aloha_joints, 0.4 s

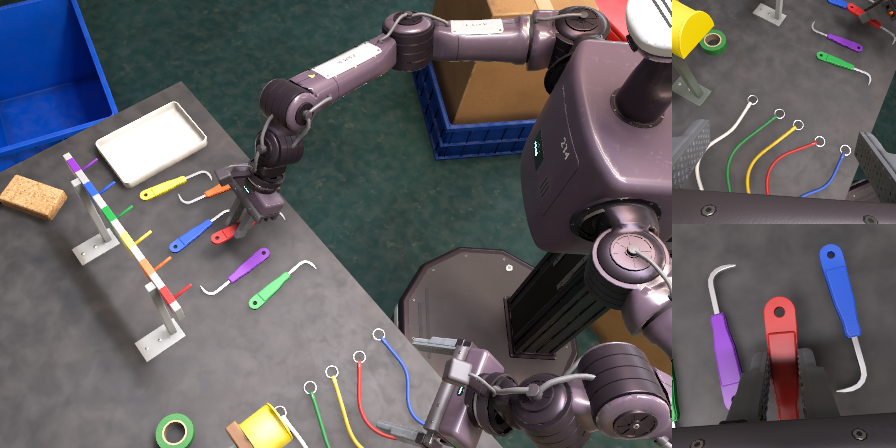R joints 80 7 -74 56 -66 -20 -88, 669 52 65, 38 29 -88, 60 -80 0, 21. L joints 74 120 -43 125 -64 34 -85, 388 403 299, 61 -30 -73, -41 -91 4, 110. Torso joints 614. Camera 528 615 1088, -4 -49 -87, -100 -4 7
[1.288, 2.098, -0.747, 2.188, -1.125, 0.587, -1.480, 1.00, 1.396, 0.130, -1.299, 0.985, -1.153, -0.340, -1.533, 0.19, 0.614]

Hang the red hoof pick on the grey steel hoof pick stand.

[1.287, 2.098, -0.748, 2.187, -1.124, 0.587, -1.480, 1.00, 1.307, 0.295, -1.277, 1.295, -0.848, -0.418, -1.570, 0.00, 0.614]
